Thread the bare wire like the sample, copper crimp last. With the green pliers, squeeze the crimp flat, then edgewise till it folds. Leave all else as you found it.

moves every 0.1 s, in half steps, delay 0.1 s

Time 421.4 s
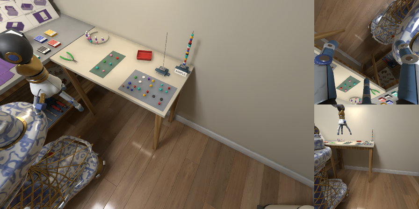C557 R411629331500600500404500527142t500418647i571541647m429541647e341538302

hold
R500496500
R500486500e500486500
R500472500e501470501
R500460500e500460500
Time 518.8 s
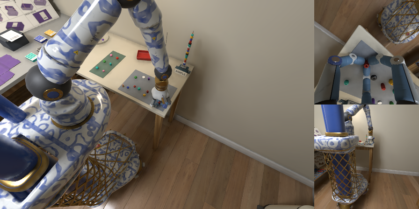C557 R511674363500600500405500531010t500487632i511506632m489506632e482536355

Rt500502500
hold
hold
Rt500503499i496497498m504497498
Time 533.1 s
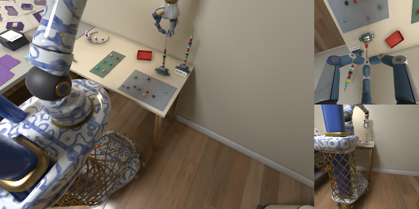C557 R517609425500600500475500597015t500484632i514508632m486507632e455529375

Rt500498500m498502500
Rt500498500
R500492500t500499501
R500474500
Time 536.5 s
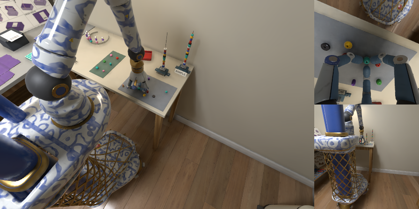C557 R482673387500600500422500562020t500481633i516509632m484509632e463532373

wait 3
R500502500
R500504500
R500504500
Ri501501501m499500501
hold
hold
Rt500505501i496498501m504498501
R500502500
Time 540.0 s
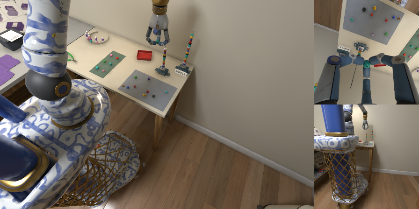C557 R508610415500600500422500562013t500486632i513507632m487507632e451520366

R543448544
R536468537
R527486527
R514496514
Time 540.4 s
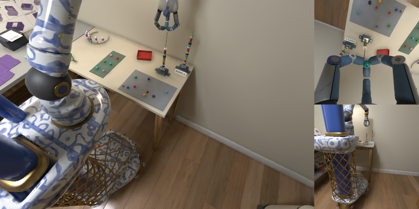C557 R515600423500600500422500562013t500486632i513507632m487507632e455525370

R506500506
hold
hold
hold
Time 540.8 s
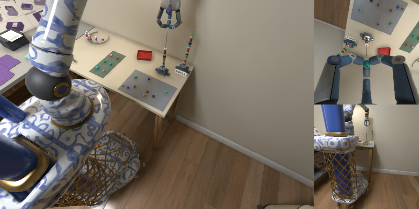C557 R517600425500600500422500562013t500486632i513507632m487507632e457527371

R500510500
R500522500
R501528499
R500528497
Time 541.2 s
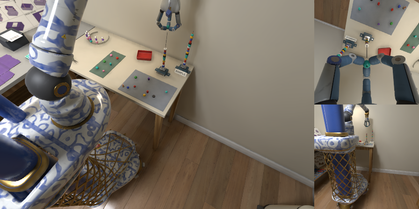C557 R517603425500600500422500562013t500486632i513507632m487507632e457527372

R500526500
R500524500
R500514500
hold
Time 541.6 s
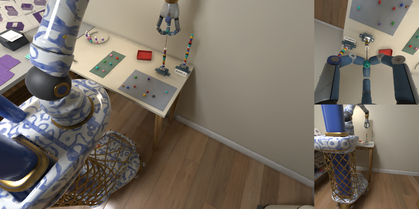C557 R517609425500600500422500562013t500486632i513507632m487507632e458528372

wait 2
Rt500502499i496498498m503498498
R500498500t500501500i499500500m501500500
Rt500499500i501500500m499500500
Rt500498500i502501500m499501500
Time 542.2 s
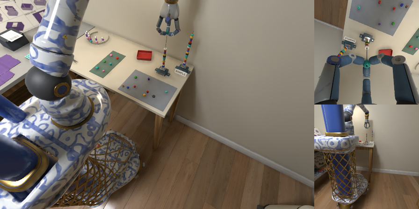C557 R517609425500600500422500562014t500485632i513507632m487508632e458528372

Rm499501499
hold
hold
R500480500
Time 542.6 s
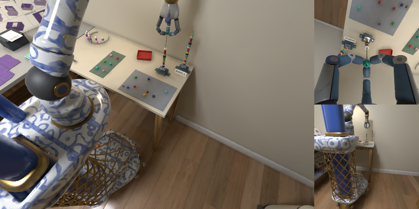C557 R517609425500600500422500562018t500483632i515508632m485509631e458528372

R497462497t500499500i501501500m499500501
R483460483
R469470469t500499500m499501501
R459498453500498500500
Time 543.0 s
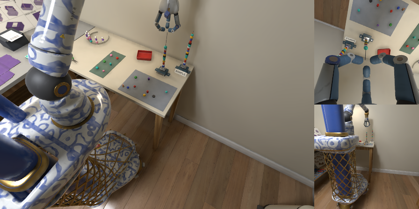C557 R515602422500600500422500562019t500482632i516509632m485509632e456526370

R458528443
R468556439499496501500
R476576439499496501500
R485586442499496501500e496496493
